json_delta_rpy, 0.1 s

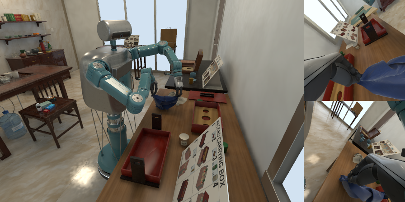R 332 64 150, 0 0 -100, 24 97 0, 0, tips 14 39 125, 23 46 124, 4 48 126. L 522 65 151, 1 0 -100, -43 90 0, 0, tips 12 -39 124, 22 -45 124, 4 -48 125. Base. Camera 627 -995 664, -25 85 -47, 96 27 -3

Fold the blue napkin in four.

{"right": {"position": {"x": -0.9, "y": 8.8, "z": 13.9}, "rotation": {"roll": 0.0, "pitch": 0.1, "yaw": 2.4}}, "left": {"position": {"x": 3.9, "y": 9.5, "z": 15.1}, "rotation": {"roll": -0.1, "pitch": 0.0, "yaw": -1.4}}}
